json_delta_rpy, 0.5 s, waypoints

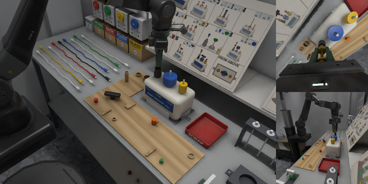R 614 -263 983, 0 0 -100, -71 -70 0, 25. Base. Camera -50 -762 1510, 56 52 -65, 69 -73 1

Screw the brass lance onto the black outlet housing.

{"arm": {"position": {"x": -0.3, "y": 0.6, "z": -6.0}, "rotation": {"roll": 0.0, "pitch": -0.1, "yaw": 0.0}, "grip": 0.17}}
